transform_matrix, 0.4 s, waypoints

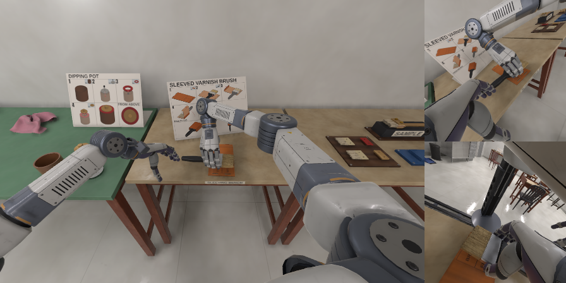R 554 -316 61, -14 -15 -98, -81 58 3, 66, tips 15 10 124, 21 92 127, 4 89 125, -13 89 122, -28 90 109. L 561 -107 112, -25 -21 -94, -57 82 -3, 88, tips 15 4 124, 21 -99 126, 4 -98 125, -12 -99 122, -28 -99 105. Camera 124 -42 585, 66 -38 -65, -50 -87 0
right matrix: -0.566 -0.812 -0.143 0.554 -0.798 0.583 -0.153 -0.316 0.208 0.027 -0.978 0.061; gripper: 0.066; thumb: 0.015 0.010 0.124; index: 0.021 0.092 0.127; middle: 0.004 0.089 0.125; ring: -0.013 0.089 0.122; little: -0.028 0.090 0.109
left matrix: -0.780 -0.573 -0.251 0.561 -0.534 0.819 -0.211 -0.107 0.326 -0.031 -0.945 0.112; gripper: 0.088; thumb: 0.015 0.004 0.124; index: 0.021 -0.099 0.126; middle: 0.004 -0.098 0.125; ring: -0.012 -0.099 0.122; little: -0.028 -0.099 0.105

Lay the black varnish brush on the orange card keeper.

right matrix: -0.534 -0.835 -0.136 0.555 -0.820 0.550 -0.159 -0.312 0.208 0.027 -0.978 0.040; gripper: 0.052; thumb: 0.015 0.024 0.123; index: 0.021 0.091 0.127; middle: 0.005 0.077 0.124; ring: -0.013 0.086 0.121; little: -0.027 0.090 0.109
left matrix: -0.781 -0.573 -0.250 0.561 -0.533 0.819 -0.211 -0.107 0.326 -0.031 -0.945 0.112; thumb: 0.015 0.005 0.125; index: 0.021 -0.098 0.126; middle: 0.004 -0.099 0.125; ring: -0.013 -0.099 0.122
